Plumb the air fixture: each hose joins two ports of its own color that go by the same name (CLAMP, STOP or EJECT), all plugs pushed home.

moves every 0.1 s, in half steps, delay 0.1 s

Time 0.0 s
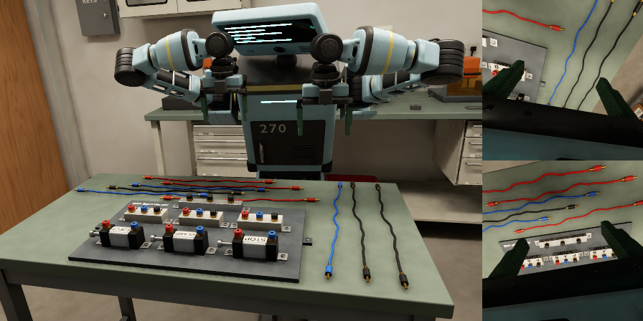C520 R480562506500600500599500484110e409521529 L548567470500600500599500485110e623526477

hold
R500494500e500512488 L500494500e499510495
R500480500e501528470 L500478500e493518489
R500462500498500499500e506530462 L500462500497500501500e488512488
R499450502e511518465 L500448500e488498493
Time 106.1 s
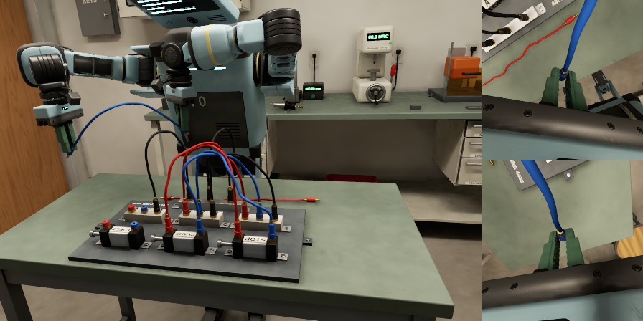C520 R376569471506600498465501406012e338512540 L447568506494600496440500580012e522502481

R567500433489506475500 L464506463483474518500
R568506436489506475500 L463512457482474519500
R570510437489504475500e531518463 L462516450480474518500
R569514441488504477500 L463522444479474516500
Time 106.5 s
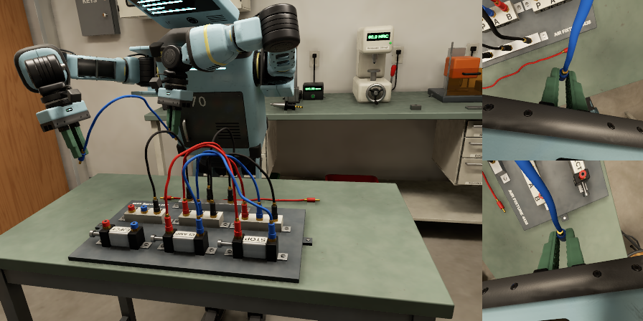C520 R390569456524597490461500408012e345516531 L440569497483597481426500567012e520499482

R569518446488506477500 L464526439479476516500
R567524449489506475500 L466530436479476516500
R565524452489504475500 L469534431477474515500
R561528455488504477500 L474538426476474514500
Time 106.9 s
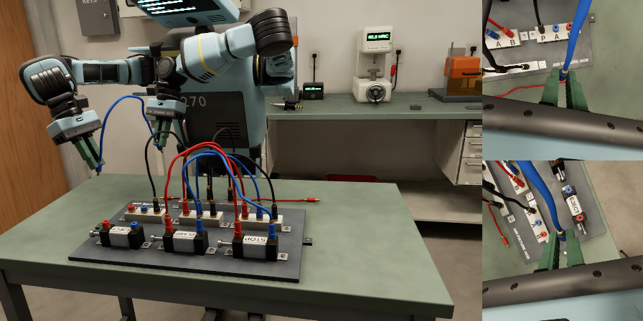C520 R405573444541590482458500409012e352522523 L432575484477590463414500552012e515502482

R556532456488504477500 L477542429475474511500e463528499
R551538456488506477500 L482544429476474509500e457530502
R547540456488506477500 L484548433476476509500e460536502
R537540461489504480500 L489546445477478507500
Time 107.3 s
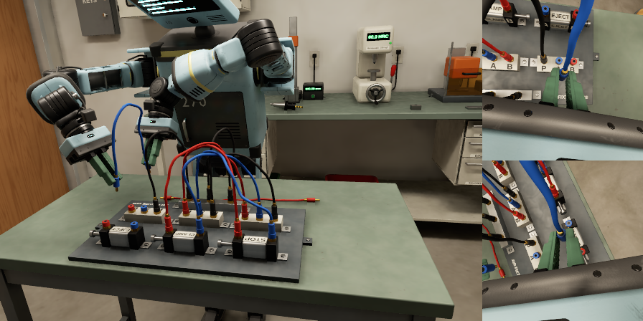C520 R418579434555579473456500410012e357531519 L427584469479580443406500534012e507509481

R526534471490504485500 L496540460483482506500
R514520485 L498524480490490501500
R505506496499500497500
hold
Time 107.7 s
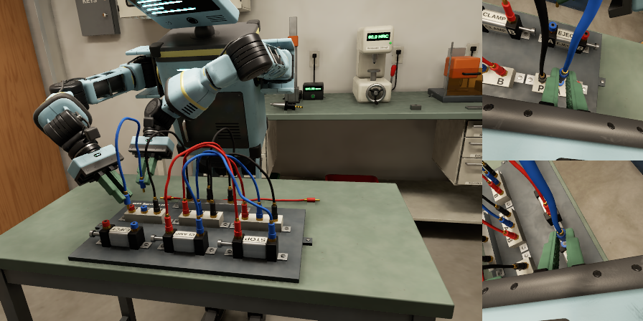C520 R424587428562571467453500411012e361540517 L426592460484571431402500522012e500516482

hold
hold
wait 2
L500500500
R500502500
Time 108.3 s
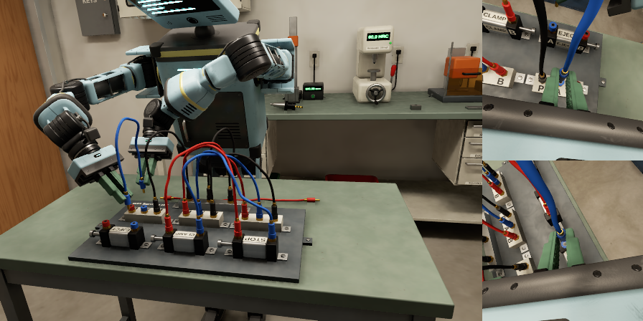C520 R424586428563571468454500411012e362540516 L426592460485571431402500522012e500516482

R502516504 L497516498
R505534508 L490534497
R505540508 L490540497
R502534504 L494536499
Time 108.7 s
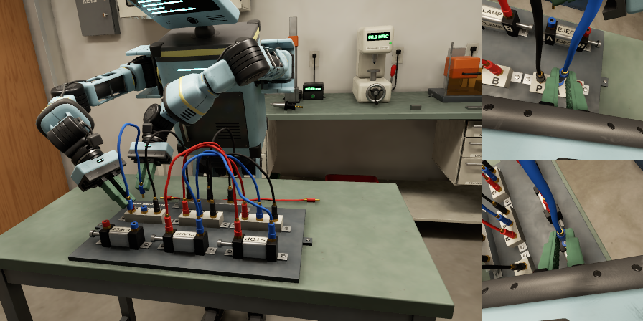C520 R425591429563571468454500411012e362542517 L425597459485571431402500522012e499519482

R501526503 L498526499
R500518500 L500518500
R500514500 L500512500
R500514500 L500514500
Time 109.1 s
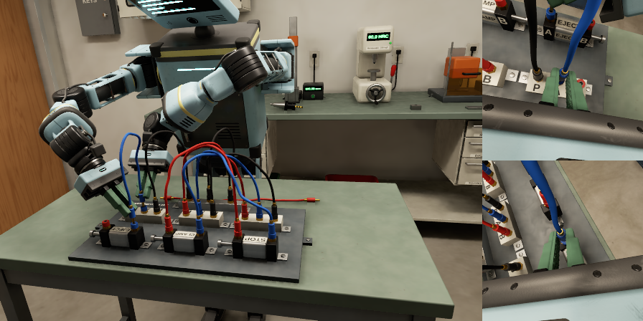C520 R425596429563571468454500411012e362545517 L424602459485571431402500522012e497523482

R500516500 L501516503e496506502
R499518502 L501522503e495508501
R497518501
R497516501502500501500 L502516501
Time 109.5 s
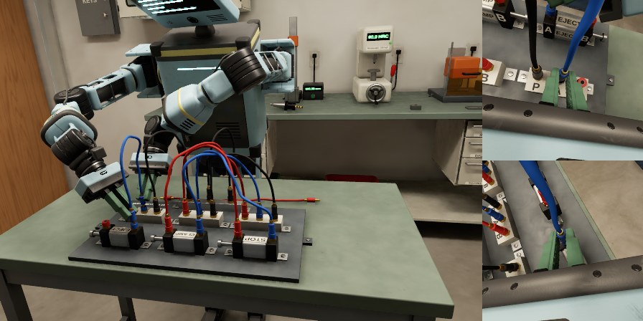C520 R425598429563570467454500411012e363547517 L424604459484570430402500522012e496524482

hold
hold
R499524502502500504500 L502524501505500499500
R499538502503500506500 L504536500508500498500
R496548502507500509500 L504544500512500495500
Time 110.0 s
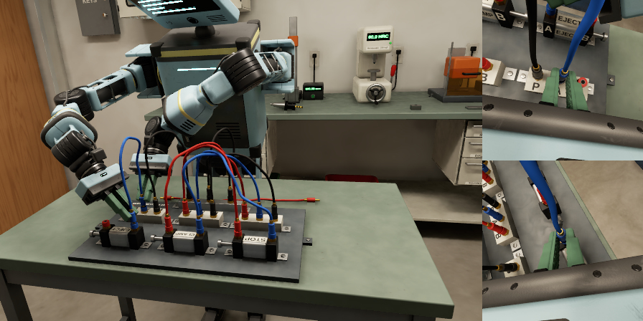C520 R425599429563570467454500411012e363548517 L424604459484569430402500522012e496525482

R496556502508498510500 L506552501
R496550502508498510500 L506546501
hold
L506544501513500494500
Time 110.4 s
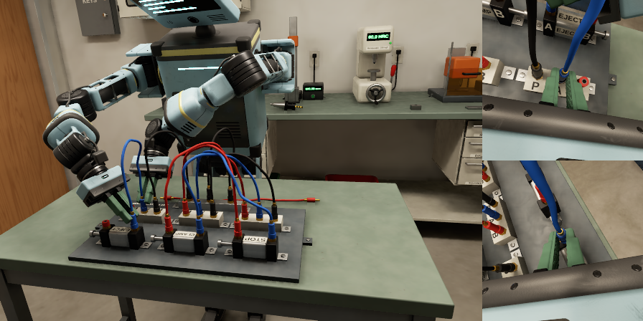C520 R425600429562571466453499412012e364548517 L424606459484569430402500522012e496526482

hold
hold
R496532502506498506500 L504528500509500496500
R497516501505498503500 L503514499508500498500
R500506500503500502500 L501504498506500497500
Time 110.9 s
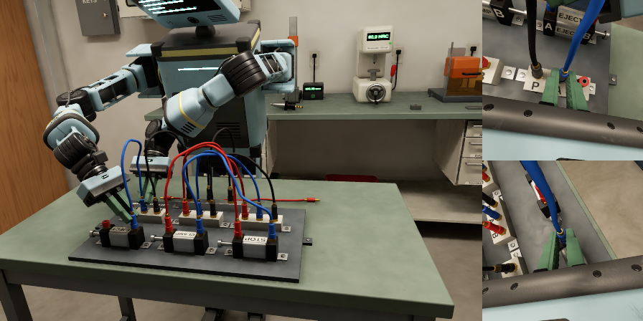C520 R425600429563570466453499412012e363549517 L424606459484569430402500522012e496527482

R500498500502500501513e501486498 L501496498504500498513
hold
R498494499 L500496500
R491490507 L502492513
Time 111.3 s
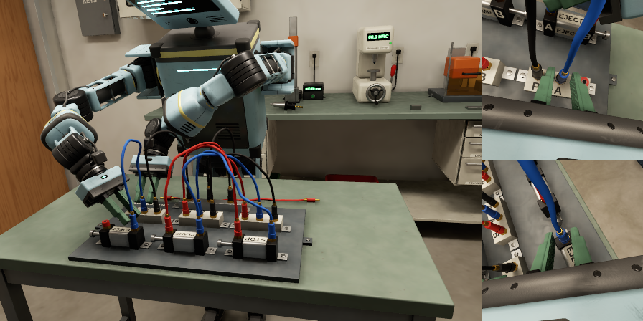C520 R425600429563570467454500411025e363547517 L424605459485570430402500522025e497526482

R482478510 L506478522e502476501
R485456510502500501500 L506456517503502499500e512460500
R493438508504498505500 L505438508505506499500e525454496
R501418505506496513500 L509420501514512496500e545440494
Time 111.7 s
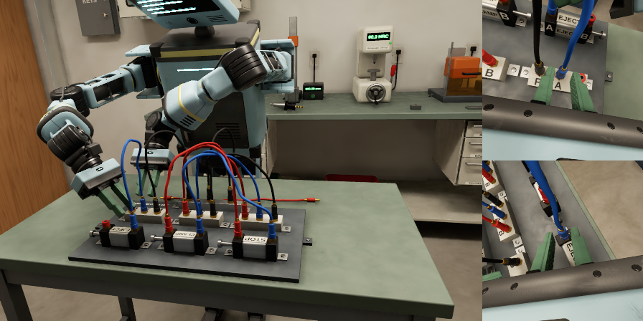C520 R422594430562571467453500411025e359544518 L425600462484571431403500522025e497521482

R505416512511494520500 L517418503523520493500e560434493
R505408519512492523500 L523412504526524492500e569434497
R503410527512492523505 L531416507524524491505
R503410534512492523500 L542418508522524490500
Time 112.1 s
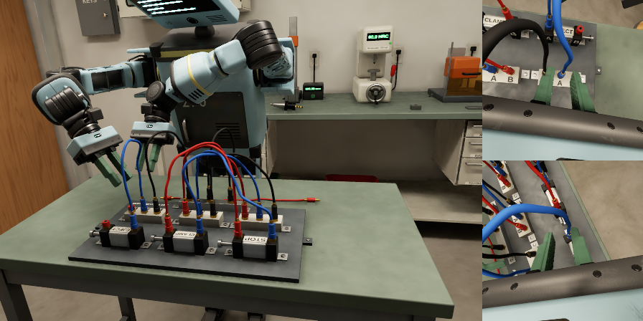C520 R423575433554580474457500410025e360528516 L428581462479580444406500535025e509507481

R505418542511492525500 L552428510523526488500
R508422549511492525500 L566434511524526486500
R510428557511494525500 L576442512525524485500
R510440566511494525500 L586454516524524484500
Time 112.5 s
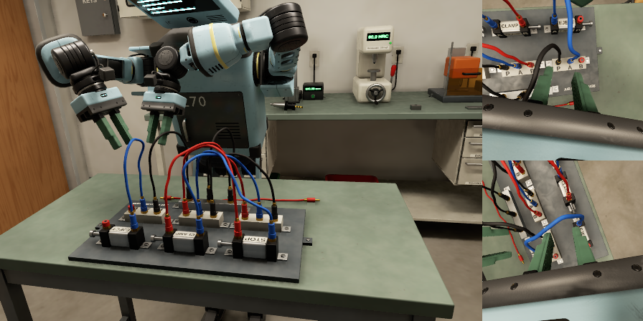C520 R424556442540590483462499408030e363512517 L439564465478590463414500551030e527499482

R508450570511492525500 L592468517522524483500
R508466570511492525500 L597482517520524482500e575500511
R510478571511494525500e512454514 L599494517520526482500e572502512
R510490571511494525500 L600504515519526479500
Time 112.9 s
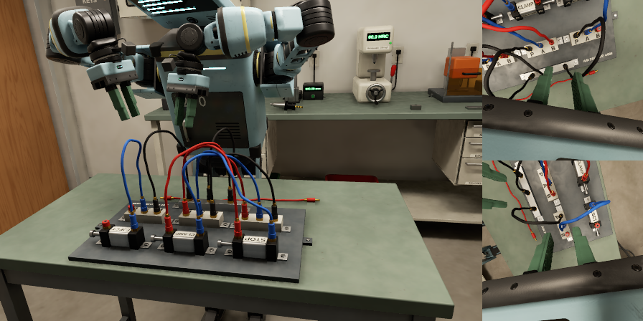C520 R426544456523597491466499406030e365501520 L458556469484597482425500566030e544497484

R511496569508492526500 L600510515518524478500
R509512568510492527500 L599524514518524478500
R508518565508492526500 L599528514516524477500
R508526561509494524500 L596534515516524477500
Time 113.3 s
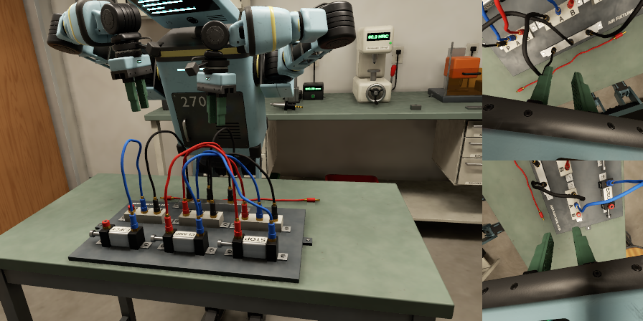C520 R428543472504600498471499404030e368493522 L480557472496600497439500579030e558500487

R508532558508494526500 L593538515514524476500e539516513
R507542555508492526500 L590544513512524475500
R505548551508492526500 L588546512511524474500
R505560547508494526500 L586554511511524474500
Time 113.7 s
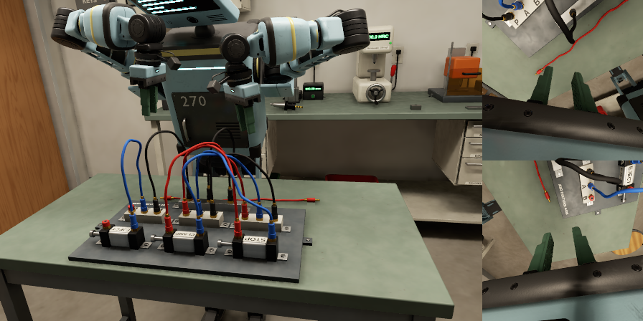C520 R429550484484599503476500403030e372490521 L500565476513599507454500589030e567504490

R505564542505494526500e540506479 L584556510511524474500
R504574540505492526500e545508478 L580562510509524473500
R503580534505492526500 L577566508506524474500e517524503
R503586527506494525500 L572568508506524474500e507522500
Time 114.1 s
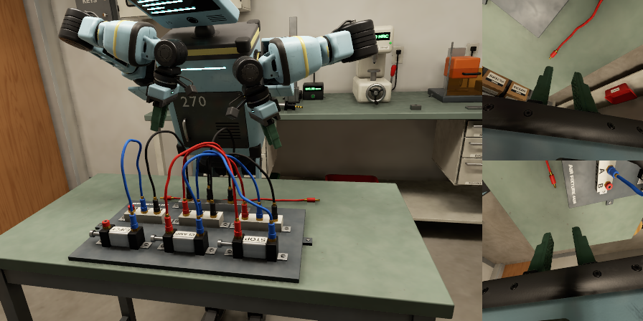C520 R430564494465593506481500402030e381492517 L518577478534594510471500596030e573511492

R502592520505494524500 L566570506506524474500
R502598513504494525500 L558570504504524474500
R500600507504492525500 L551570504501524475500
R500598500504492525500 L543568502499524474500
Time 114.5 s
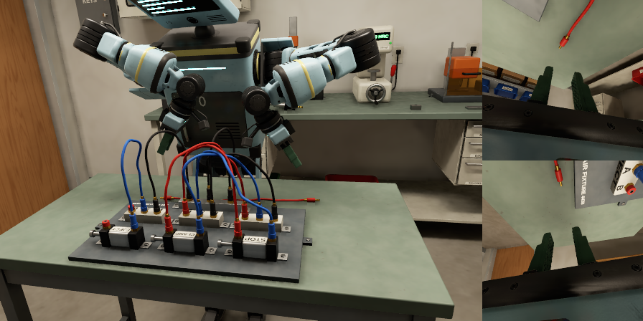C520 R430584498447585508486500401030e394501509 L533592480553585506489500599030e574517491

R500594496502494524500 L535564500499524474500
R500584493502494520500 L524554498499520478500
R498566492501494514500 L517542498498516483500
R499536495499496509500e516540496 L509524501
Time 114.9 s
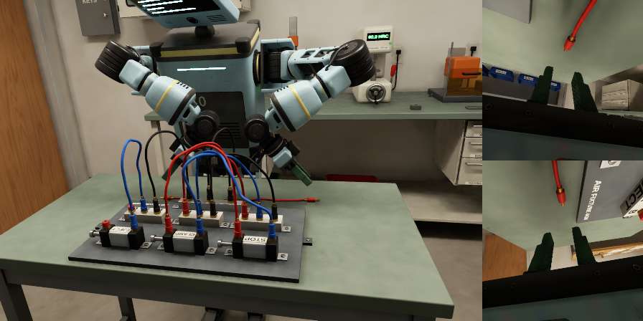C520 R430603497433573507490501400030e408516505 L541606480568574496506500600030e569524487

hold
L500500500500500500500
R500500500
R498506499500498500495 L500504500500500500494
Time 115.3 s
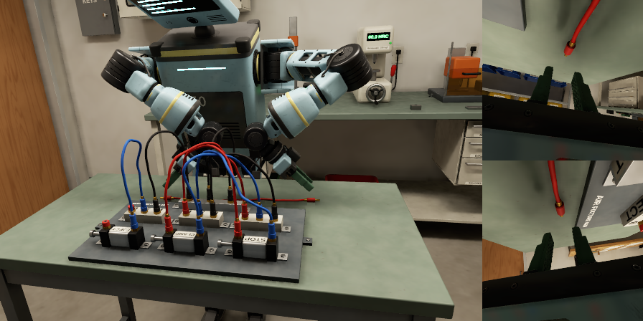C520 R430608497429571505492500400030e410521504 L542609480570571493510500600030e567526486

R495526497500490500500e490530497 L502526504500504500500
R493546496500482500500e490546497 L503548506500508500500e486522492
R495548497500486500500e498540499 L502550504
R499536497e504526500 L500536500
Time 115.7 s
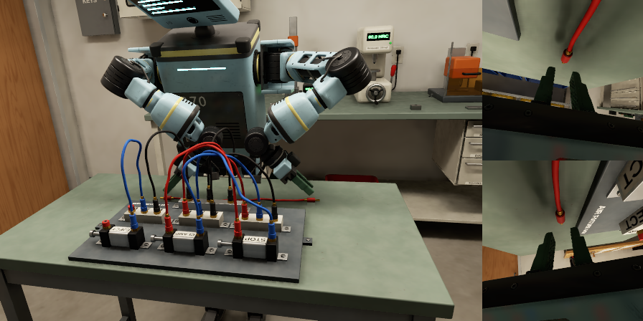C520 R429613496429570501499500400025e409527504 L543614481570570491513500599024e565529485

R501526498500498500500e500524500 L502526501
R502518501e496522500 L500518500
Re493512500 L498506499
hold
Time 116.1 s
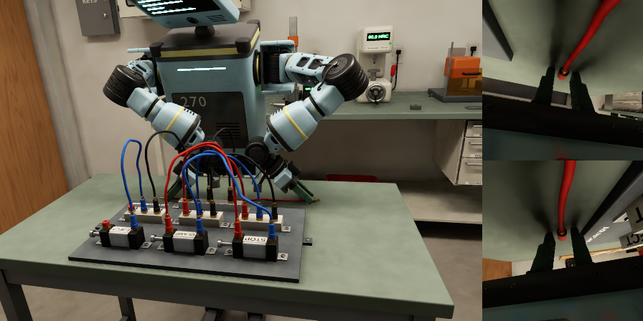C520 R429619496429570498502500400025e409532504 L543620481570570490513500599024e564532484

R500502500
R500502500500500500475 L500500500500500500476
hold
R499502502
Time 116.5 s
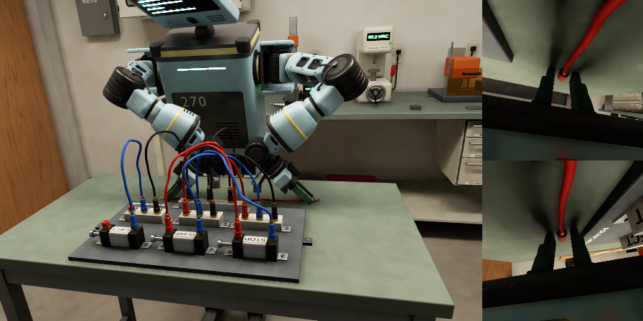C520 R429619496429570498502500400017e409533504 L543620481570570490513500599017e563532484

hold
R497498501501500498500 L497496501502500501500
R495472501501502494500 L484472504501496505500
R488442497500504488500 L468442507500490512500
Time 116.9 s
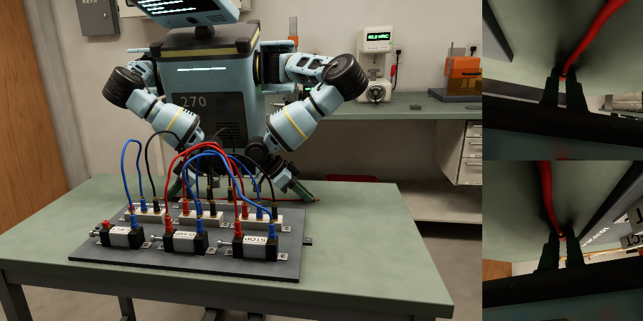C520 R429619496430571499502500400012e409533504 L542619481570571491513499599012e563532484

R476420497501506479500 L454420510502484520500
R466412499500510472500 L448412513503480527500
R457410494498510471500 L441412517502476529500
R452414490498510471500 L438416519501476531500e514456515
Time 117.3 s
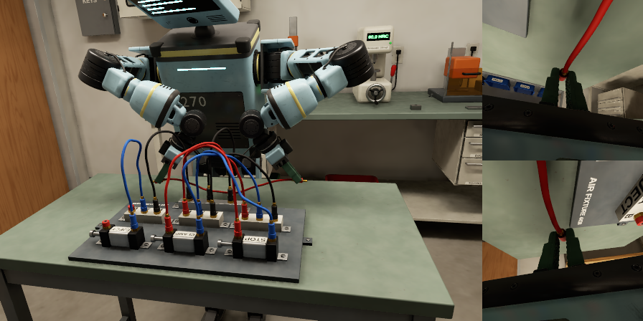C520 R423601495443582502497500400012e393519505 L532602483558582499501500600012e568524487

R447418487499510469500 L432422518499476530500e510458511
R446420485499510469500 L426424519496476530500e500462507
R447424483498510471500e403464562 L421428521496476530500
R448424479496510472500e412468567 L416430520496476530500
